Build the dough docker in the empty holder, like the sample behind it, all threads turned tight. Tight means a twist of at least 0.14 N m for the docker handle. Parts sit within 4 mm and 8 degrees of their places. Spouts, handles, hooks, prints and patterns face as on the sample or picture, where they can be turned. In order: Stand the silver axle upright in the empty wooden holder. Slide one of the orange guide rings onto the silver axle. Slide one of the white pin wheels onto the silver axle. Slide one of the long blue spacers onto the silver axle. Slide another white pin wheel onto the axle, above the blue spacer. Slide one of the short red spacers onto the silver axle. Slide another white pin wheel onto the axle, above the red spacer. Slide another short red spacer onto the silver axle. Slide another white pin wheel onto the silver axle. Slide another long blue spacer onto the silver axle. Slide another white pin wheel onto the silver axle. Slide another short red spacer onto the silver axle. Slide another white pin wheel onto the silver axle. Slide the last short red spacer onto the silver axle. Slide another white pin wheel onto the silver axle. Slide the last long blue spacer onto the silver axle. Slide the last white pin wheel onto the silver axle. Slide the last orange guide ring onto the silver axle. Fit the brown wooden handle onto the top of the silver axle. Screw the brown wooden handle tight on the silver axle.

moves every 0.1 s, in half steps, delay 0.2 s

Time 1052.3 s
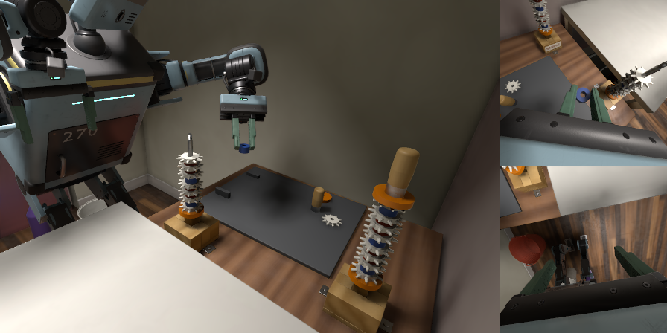C526 R405552385500600499443499418110e367512320 L498556397509571430401500488025e500519514

L438428456500512500500
L431448448498512501500e488464443
L425470443498512501500e486466437
L434490451500508500500
L450502465500506500500
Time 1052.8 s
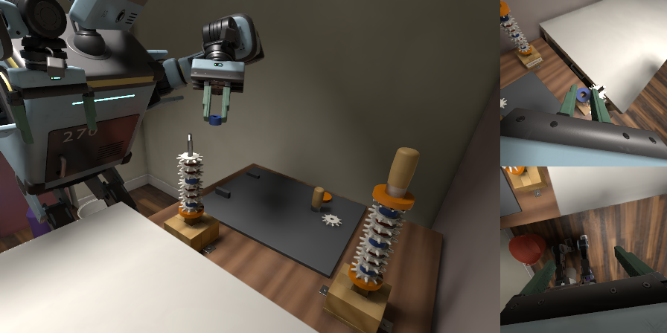C526 R405552385500600499443499418110e367512320 L482539385502571429400500498025e498509501

L474512481
L491514493
L499512498
L500508500
hold
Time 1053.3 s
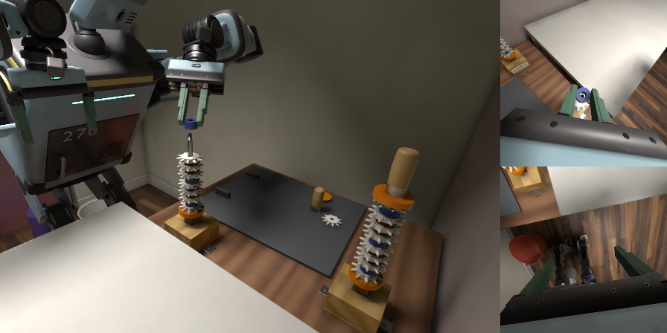C526 R405552385500600499443499418110e367512320 L473540378499571429400500502025e496506491

L500502500
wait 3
L499504498
L497508497
L497514497
L499518496
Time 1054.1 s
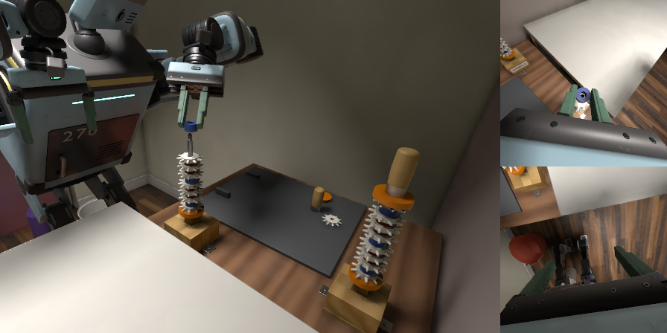C526 R405552385500600499443499418110e367512320 L472541378499571429400500502025e496506491

L499522498
L500526500
L501536502
L500542500
L500536500
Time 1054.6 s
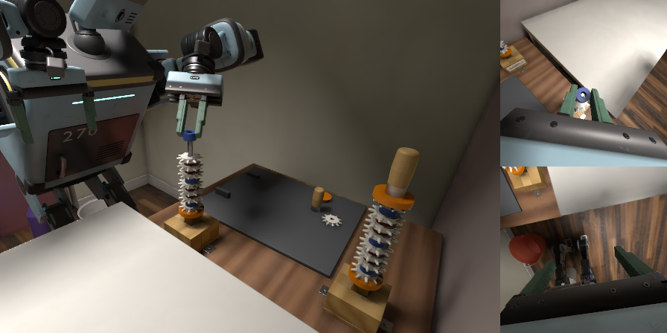C526 R405552385500600499443499418110e367512320 L472546378499571429400500502025e497508490

L500526500500500500511e502506499
L500514500
hold
hold
hold
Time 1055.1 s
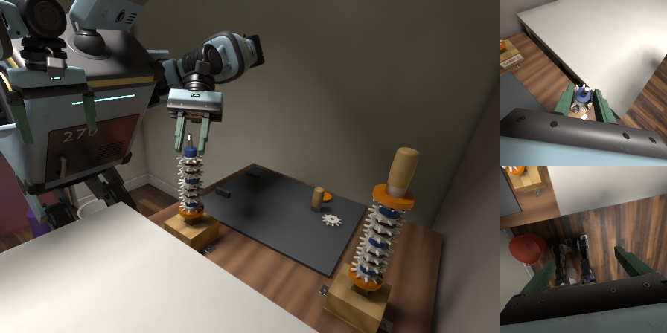C526 R405552385500600499443499418110e367512320 L472554378499571429400500502036e498511490

hold
L501496515
L502492531
L511488556500496500500
L522490571500488500510
L543504555500478500500e498496556
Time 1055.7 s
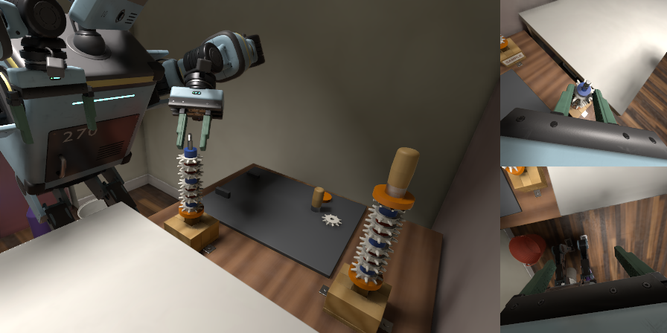C526 R405552385500600499443499418110e367512320 L472553382499571429400500501036e498511493

L560522528500468500500
L568532508501464502500
L571534503501462502500
L571534503502462499500
L569534503502462499500
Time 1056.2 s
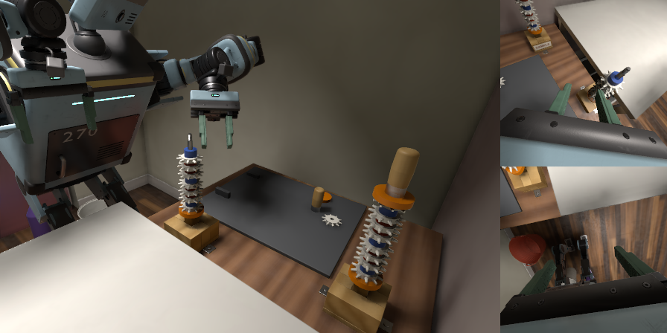C526 R405552385500600499443499418110e367512320 L487557392517571431403499476046e499512504

L571534503500462500500e504512482
L569534503499464498500e504512480
L569534503499464498500e503510478
L569534503500462500500
L569534503500462500500
